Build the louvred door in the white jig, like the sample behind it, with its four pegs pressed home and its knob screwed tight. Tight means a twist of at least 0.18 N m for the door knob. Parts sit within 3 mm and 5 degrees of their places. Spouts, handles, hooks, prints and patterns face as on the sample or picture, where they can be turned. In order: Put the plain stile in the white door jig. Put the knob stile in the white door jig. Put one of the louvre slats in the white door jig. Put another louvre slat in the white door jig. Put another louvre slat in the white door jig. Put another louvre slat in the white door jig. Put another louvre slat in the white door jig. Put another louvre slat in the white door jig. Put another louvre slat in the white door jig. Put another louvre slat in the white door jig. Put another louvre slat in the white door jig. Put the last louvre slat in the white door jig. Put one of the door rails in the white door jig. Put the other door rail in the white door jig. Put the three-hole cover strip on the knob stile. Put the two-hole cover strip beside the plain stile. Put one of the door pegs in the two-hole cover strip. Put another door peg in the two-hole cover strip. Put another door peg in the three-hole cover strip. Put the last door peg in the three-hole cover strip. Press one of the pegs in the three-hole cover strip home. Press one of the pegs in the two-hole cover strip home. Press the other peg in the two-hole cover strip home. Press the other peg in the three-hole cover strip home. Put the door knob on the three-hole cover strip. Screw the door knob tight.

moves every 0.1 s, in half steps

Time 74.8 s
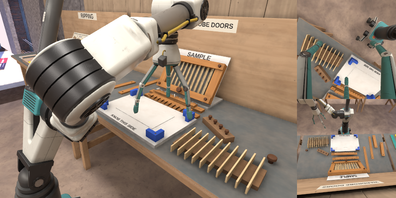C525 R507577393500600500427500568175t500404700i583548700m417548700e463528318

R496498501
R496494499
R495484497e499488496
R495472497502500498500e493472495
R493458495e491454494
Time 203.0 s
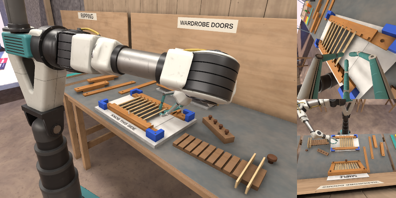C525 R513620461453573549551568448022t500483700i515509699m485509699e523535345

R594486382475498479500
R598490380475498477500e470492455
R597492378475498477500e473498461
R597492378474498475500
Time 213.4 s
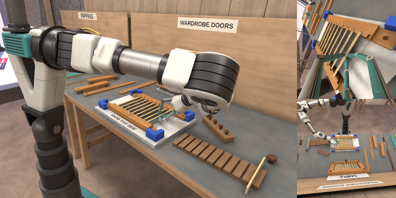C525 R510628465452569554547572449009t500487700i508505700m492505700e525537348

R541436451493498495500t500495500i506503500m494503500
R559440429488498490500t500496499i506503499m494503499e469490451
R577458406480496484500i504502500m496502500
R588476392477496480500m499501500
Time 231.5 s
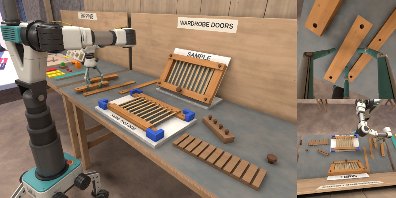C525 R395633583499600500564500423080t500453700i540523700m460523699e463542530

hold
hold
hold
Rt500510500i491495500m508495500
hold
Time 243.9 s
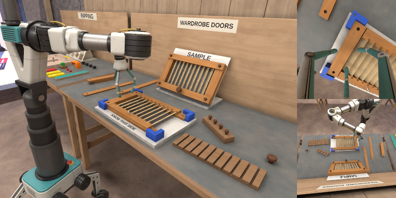C525 R457619520504600503568499426081t500457700i542524700m457525700e482535435

R491478514e504492509
R480472539500502500500e513486544
R462478573e525484589
R447488607498504500500e530488637
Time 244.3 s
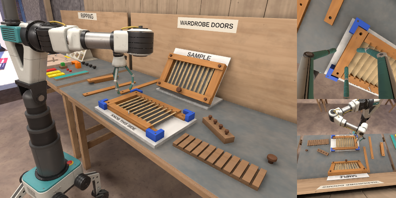C525 R454616527504600503567499426081t500454700i540523700m459523700e484533442

R436496632498506500500e528490664
R428498644498506502500e515492679
R424498646500506502500e500494678
R425496648500506502500
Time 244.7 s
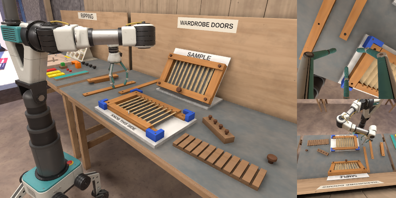C525 R443616550504600501565498424081t500454700i540523700m459523700e487531472

R425496648500506502500
R425496648500506502500
R425498648502506502500
R424498646502506502500
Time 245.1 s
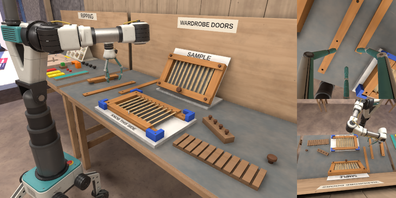C525 R431616574502600500562499422081t500454700i540523700m459523700e481531500

R424498646502506502500e435504638
R424498646500506502500
R427498648500506502500
R427498648500506502500
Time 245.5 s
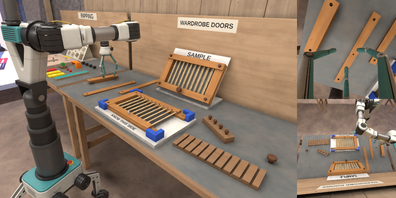C525 R419616599501600499559499419081t500454700i540523700m459523700e469532523

R426498646502506502500
R429504639502506502500
R433514628502506502500
R449528600
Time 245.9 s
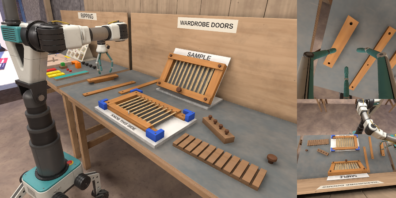C525 R408617621500600499556499417081t500454700i540523700m459523700e451535542

R468544562
R485542528
hold
R498512500
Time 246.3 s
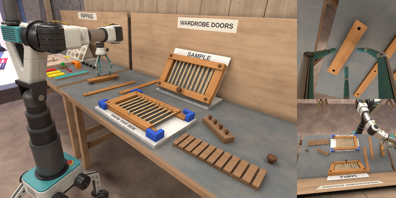C525 R405623627500600500556500417081t500454700i540523700m459523700e444539547

hold
hold
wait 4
R500498498
hold
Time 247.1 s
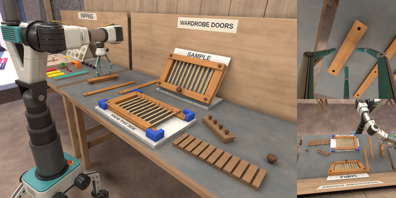C525 R405624627500600500556500417081t500454700i540523700m459523700e444539547

hold
R498498498
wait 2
R498514498
R498532498
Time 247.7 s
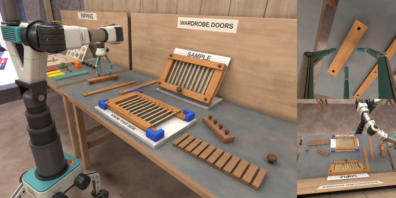C525 R405625626500600500556500417081t500454700i540523700m459523700e444539547

R498546498
R498548498
R498534498
R498518498500502498500
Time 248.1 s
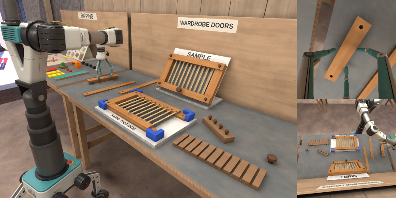C525 R405632626500600500556500417081t500454700i540523700m459523700e443543547

hold
hold
hold
hold
Rt500510500i490495500m510495500
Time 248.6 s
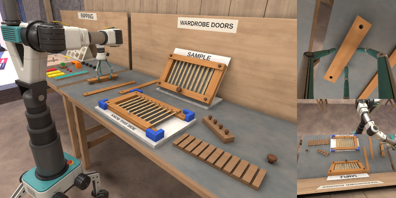C525 R405633626501600500555499417080t500454700i540523700m459523700e443544547

hold
Rt500510500i491495500m509495500
Rt500510499i491494499m509494499
Ri491493499m508493499
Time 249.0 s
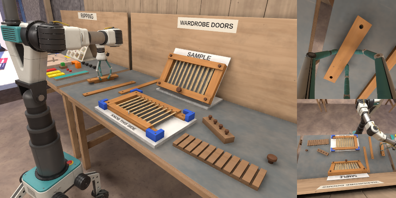C525 R405633626501600500555499417061t500461700i529519700m470520700e443544547

Ri494493499m505493499
Ri499494500m501494500
Rt500510499i502494500m499495500
Ri503495500m498495500
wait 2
R498478498
R498460498
R498442498
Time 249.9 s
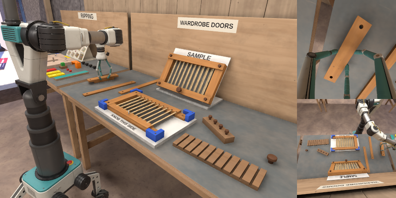C525 R405631626501600500555499417061t500461700i529519701m470520700e443543547

R498438498
R498452500
hold
hold
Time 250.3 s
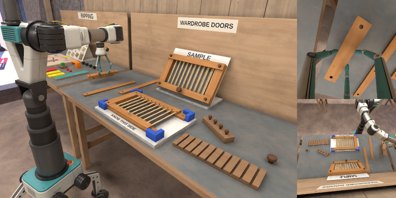C525 R405623626501600500555499417061t500461700i529519701m470520700e444539547

hold
hold
R498476498
R501456494
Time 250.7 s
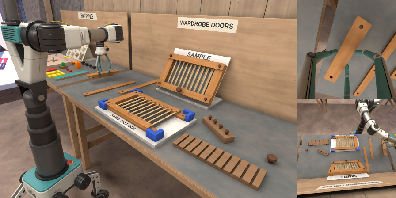C525 R405622626501600500555499417061t500461700i529519701m470520700e444538547

R518440468
R538442435500498500500
R563458401500496500500
R579476377
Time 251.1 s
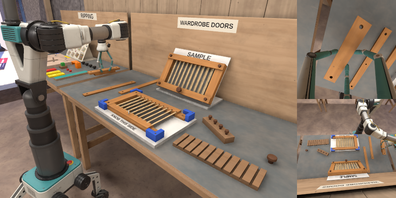C525 R412613616501600500556500417061t500461700i530519701m470520700e453533540

R586490366500496500500e610488381
R588494361e603490374
R585496360498496500500e593492368
R585498360498496500500e584496362
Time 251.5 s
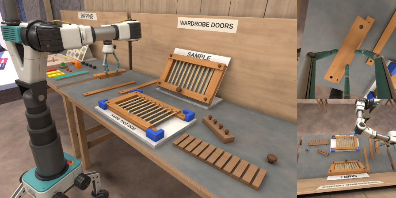C525 R427613594501600501558500419061t500461700i530519701m470520700e471531520

R588498361498496500500e574498356
R588496361498496500500e565500350
R587496359498496500500e554500346
R588496361
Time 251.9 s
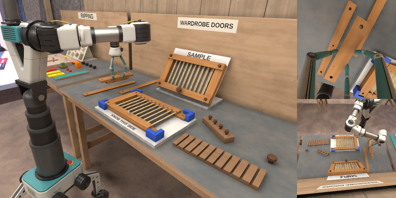C525 R442613572500600501560501420061t500461700i530519701m470520700e483531496

R588496361498496500500
R588496361498496498500
R585496360498496498500
R585496360498496498500
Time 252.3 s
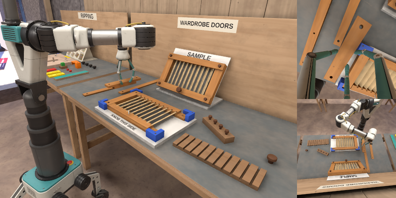C525 R457613549501600501562500421061t500461700i530519701m470520700e487532469

R588496361
R588498361498496500500
R588496361
R588496361500496500500
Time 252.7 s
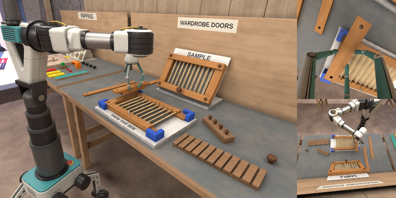C525 R472613527500600500563500422061t500461700i530519701m470520700e484533442

R588496361500496498500
R587496359500496498500
R587496359498496498500
R588496361
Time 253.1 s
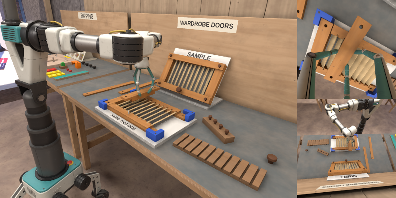C525 R487613504501600500565500424061t500461700i530519701m470520700e475534419

R586496362498496500500
R588496361500496500500e432516410
R587496359e435518424
R588496361500496498500e439520433
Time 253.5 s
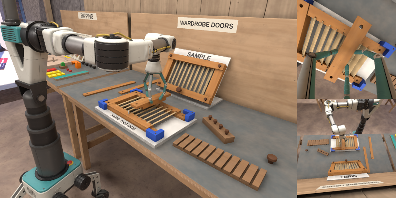C525 R500613485500600500566500425061t500461700i530519701m470520700e464535403

R586496362e448512447
R584498362498496498500e457510458
R577504372
R569514388500496498500
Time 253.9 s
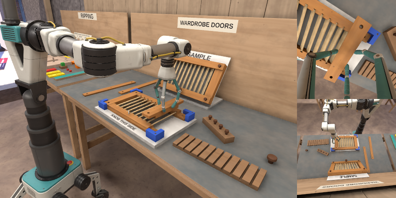C525 R516614460500600500568500426061t500461700i530519701m470520700e456537395

R547528423
R526538456
R509530484
hold
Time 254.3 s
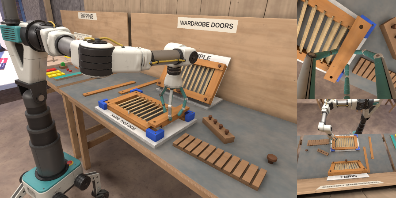C525 R522619453501600500569500427061t500461700i530519701m470520700e454537393

hold
R496498501
hold
R496496501
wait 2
R496494501
hold
R496494501
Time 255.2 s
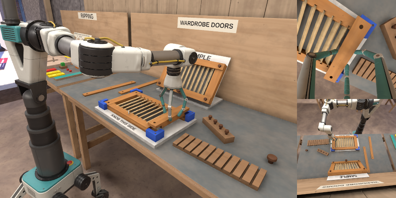C525 R521620453501600500569499427061t500461700i530519701m470520700e454537393

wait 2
R496500501
R496506501500502502500
R496512501
R498512500
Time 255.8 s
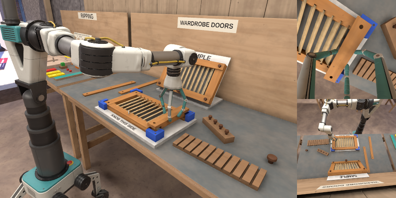C525 R521621453501600500568500427061t500461700i530519701m470520700e454537394

R498510500500500500500
R498506500
R498504498
R498502498e505508505
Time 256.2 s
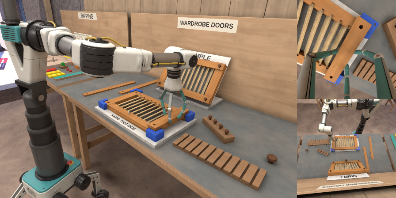C525 R522623453500600500568500427061t500461700i530519701m470520700e455537394

R498502498
R498502498
R498506498
R496510499
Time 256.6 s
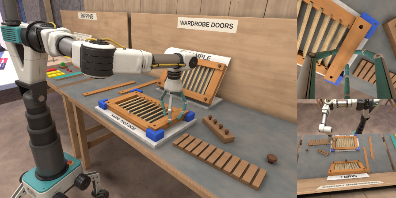C525 R522624453500600500568500427061t500461700i530519701m470520700e455538394

R496514501
R498514500
R498512500
R498508498
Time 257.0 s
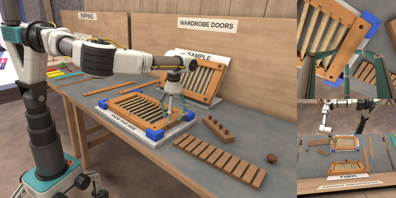C525 R522627453500600500568500427061t500461700i530519701m470520700e455538394

hold
hold
R496496501
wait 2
Rt500502498i510506500m490506500
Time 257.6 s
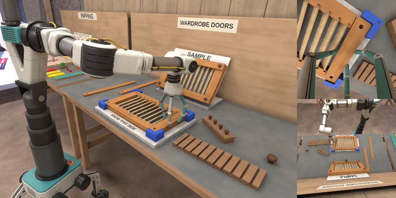C525 R522628453500600500568500427061t500461700i530519701m470520700e455538395

Ri511506501m489506501
Rt500502498i512507501m489507501
R498498498t500503499i506504500m495503500
Rt500503500i500500499m501499499
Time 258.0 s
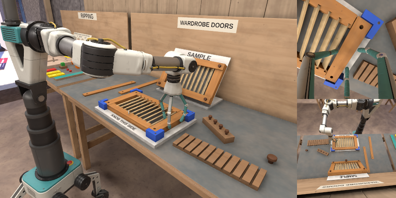C525 R522628453500600500568500427080t500461698i543527702m458527701e455538395

Rt500504501m504498499
Rt500504502i497498500m504498500
Rt500504502m502499500
hold
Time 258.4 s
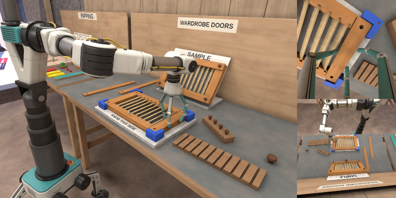C525 R521628453500600500568500427075t500462701i540525701m462525701e455538395

Rt500503500
Rt500503498
Rt500500498
Rt500498498
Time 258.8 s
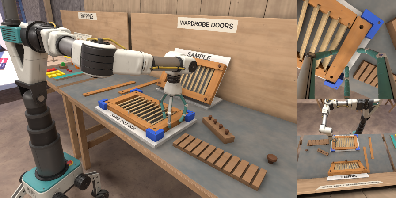C525 R522628453500600500568500427075t500461699i539525701m462525700e455538395

Rt500499498
R498486500t500500501i496496498m504495499
R496466501t500499501
R487444515i496496499
R471428537t500505499i495496499m505496499e502500502
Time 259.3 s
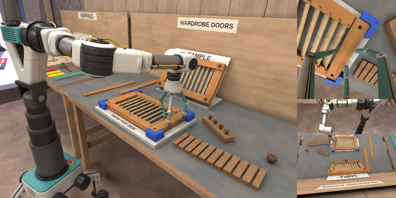C525 R521624453500600500568500427069t500459700i536521699m465520700e455537394

R448432572t500501500i499499500m500499500e508502507
R427454603m499501500e523502520
R411478623498502500500e533498530
R405490632t500499500e543496540
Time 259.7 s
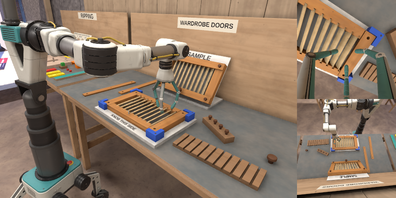C525 R512616467501600500568499427066t500461700i534520699m466520699e457537396

R402496637500502500500e551496551
R402496637
R400498637502502502500
R400498637
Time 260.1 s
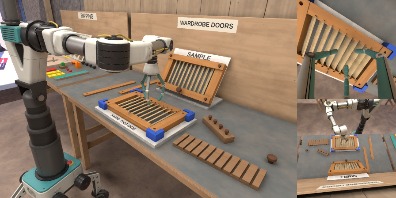C525 R496616489501600500567499426067t500460700i534520699m466520699e466536406

R400498637500504502500
R400496637
R400496637
R400498637502502500500
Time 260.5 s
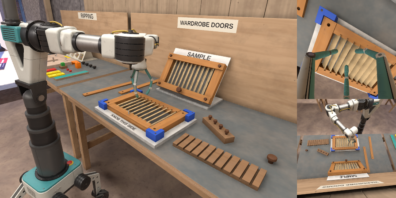C525 R480616511500600499566499425067t500460700i534520699m466520699e477534424

R400498637502502500500e554492644
R400498637e546488654
R400496637e537488658
R402496637502502500500e526490662
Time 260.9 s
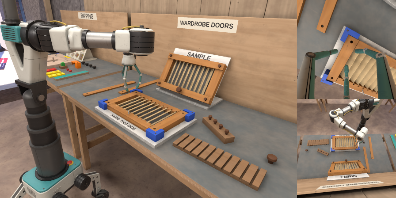C525 R466616531501600499565499424067t500460700i534520699m466520699e486532449

R401498635e512492667
R399498635500504500500
R400496637
R400498637
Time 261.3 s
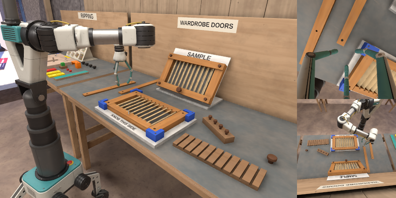C525 R449616556501600499564499423067t500460700i534520699m466520699e487531478

R401500635502502502500
R403504631e456504650
R413518614
R433540590502502500500
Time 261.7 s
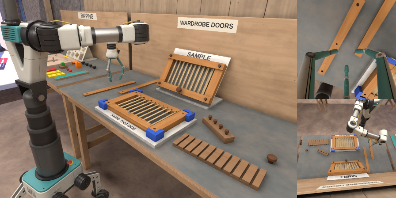C525 R433617577500600499563499423067t500460700i534520699m466520699e480532504

R455558558
R477564527
R490554510
hold
